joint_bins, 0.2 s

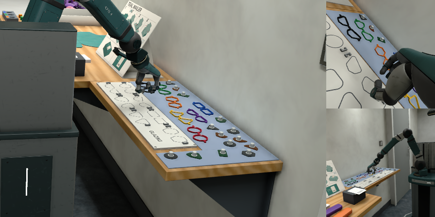R joints 68 14 118 11 7, 272 -476 47, 6 3 -100, 29 -96 -1, 8, tips 18 30 106, 18 63 107, 6 43 74. Torso joints 485. Base. Camera -1484 187 653, 87 -36 -33, -35 -93 11

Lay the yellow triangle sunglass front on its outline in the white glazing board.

144 133 125 124 129 22 128 128 128 128 128 128 128 128 128 128 128 128 128
